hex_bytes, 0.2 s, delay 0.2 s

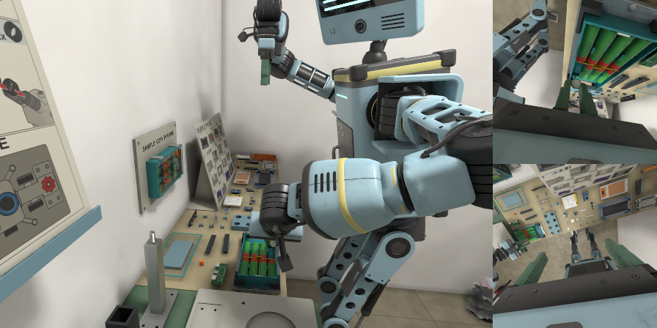R 63 12 921, 0 100 0, 14 0 99, 110. L 80 382 581, 6 76 65, -100 -1 10, 17. Base. Camera 458, 1 31 95, 100 -3 0

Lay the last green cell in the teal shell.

80080080080080080000085C80383C8047D27D7FFF800800800
